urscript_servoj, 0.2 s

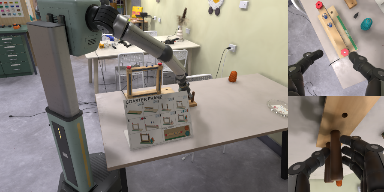R joints 47 45 -83 47 -22 -12 10, 642 -509 816, 48 -14 -87, 28 96 0, 20, tips 0 -20 145, 23 16 146, 0 18 147, -23 15 146. L joints 127 15 -120 125 -39 -8 -148, 469 -65 1222, 34 -38 -86, -93 -29 -23, 48, tips 0 33 145, 23 -103 129, 0 -32 147, -23 -103 129. Torso joints 929. Base. Camera -698 -935 1594, 74 46 -49, 53 -85 1
servoj([0.8174, 0.7817, -1.4461, 0.8201, -0.3898, -0.2100, 0.1767]) # right
rq_move(214) # right
set_thumb([0.000, -0.020, 0.145]) # right
set_index([0.023, 0.016, 0.146]) # right
set_middle([0.000, 0.018, 0.147]) # right
set_ring([-0.023, 0.015, 0.146]) # right
servoj([2.2141, 0.2537, -2.0902, 2.1749, -0.6727, -0.1338, -2.5772]) # left
rq_move(158) # left
set_thumb([0.000, 0.033, 0.145]) # left
set_index([0.023, -0.103, 0.129]) # left
set_middle([0.000, -0.032, 0.147]) # left
set_ring([-0.023, -0.103, 0.129]) # left
set_torso([0.929])
set_base([0.000, 0.000, 0.0000])

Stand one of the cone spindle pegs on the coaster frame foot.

rq_move(250) # right
set_thumb([0.000, -0.009, 0.141]) # right
set_index([0.023, 0.012, 0.144]) # right
set_middle([0.000, 0.012, 0.145]) # right
set_ring([-0.023, 0.012, 0.144]) # right
set_thumb([0.000, 0.034, 0.145]) # left
set_index([0.023, -0.102, 0.130]) # left
set_base([0.000, 0.000, -0.0002])
